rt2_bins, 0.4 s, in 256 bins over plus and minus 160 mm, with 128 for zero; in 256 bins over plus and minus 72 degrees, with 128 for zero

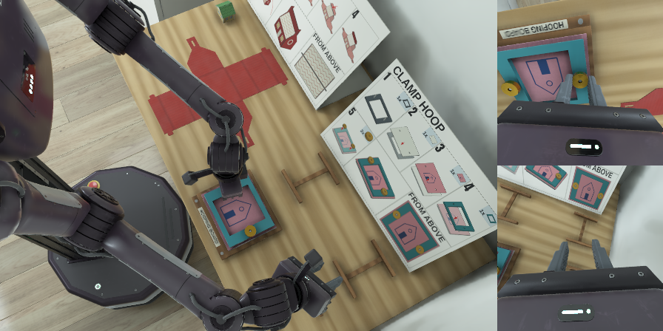R 580 -336 186, 67 21 -71, 56 -77 30, 40. L 411 -73 46, 0 0 -100, -8 100 0, 25. Base. Camera 381 -424 1134, 8 34 -94, 99 -16 2

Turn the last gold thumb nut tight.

0 128 128 128 128 128 128 163 128 128 128 128 128 42 255 128 128 128
